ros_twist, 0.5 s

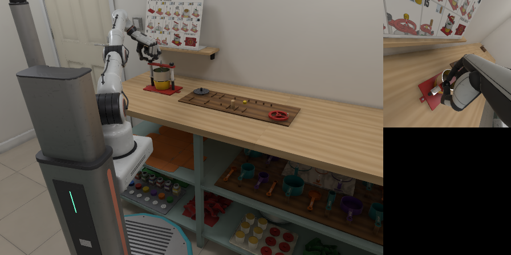R 792 144 1028, 0 -3 -100, 23 -97 3, 8, tips 22 46 154, 25 87 157, 9 64 89, -14 60 80, -31 60 72. Base. Camera -795 -582 1495, 84 25 -48, 27 -96 -3

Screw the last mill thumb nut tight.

twist: {linear: {x: -0.002, y: 0.001, z: -0.005}, angular: {x: 0.00, y: 0.01, z: -0.01}}
gripper: {position: 0.013}
thumb: {thumb_x: -0.007, thumb_y: -0.031, thumb_z: 0.010}
index: {index_x: -0.007, index_y: 0.031, index_z: 0.013}
middle: {middle_x: 0.000, middle_y: 0.000, middle_z: 0.000}
ring: {ring_x: 0.000, ring_y: 0.000, ring_z: 0.000}
little: {little_x: 0.000, little_y: 0.000, little_z: 0.000}
cmd_vel: {linear: {x: 0.001, y: 0.000}, angular: {z: 0.000}}
